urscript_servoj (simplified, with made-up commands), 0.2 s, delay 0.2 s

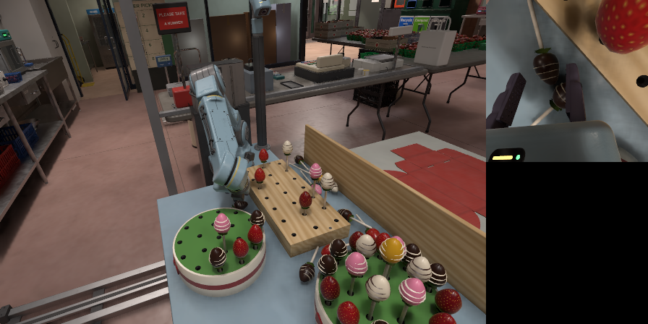R joints 33 39 24 90 -35 109 -11, 491 -109 50, -51 33 -79, 54 84 0, 52. Torso joints 352. Base. Camera 1153 -314 556, -83 26 -50, 34 94 -7
servoj([0.5774, 0.6790, 0.4103, 1.5636, -0.6177, 1.8952, -0.2002])
rq_move(69)
set_torso([0.352])
set_base([0.000, 0.000, 0.0000])

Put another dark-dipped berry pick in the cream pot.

servoj([0.5912, 0.6914, 0.3916, 1.6368, -0.5494, 1.7715, -0.1421])
set_base([0.000, 0.000, 0.0001])
